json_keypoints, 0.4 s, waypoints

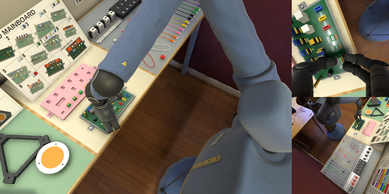R 577 99 765, 6 -7 -100, -91 41 -8, 16, tips 0 -20 158, 15 20 160, -15 17 159. Base. Camera 233 352 1618, 27 -44 -85, -83 -56 3
{"arm": {"points": [569.7, 107.4, 884.9, 593.1, 91.3, 767.0, 560.6, 106.1, 764.0], "thumb": [0.0, -19.8, 158.2], "index": [15.2, 19.8, 160.0], "middle": [-15.2, 17.3, 159.4]}, "base": [0.0, 0.0, 0.000]}

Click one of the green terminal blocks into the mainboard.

{"arm": {"points": [571.2, 99.8, 896.5, 591.4, 91.8, 777.1, 558.3, 105.8, 776.0], "thumb": [0.0, -20.2, 158.5], "index": [15.2, 19.2, 160.0], "middle": [-15.2, 18.1, 159.8]}}
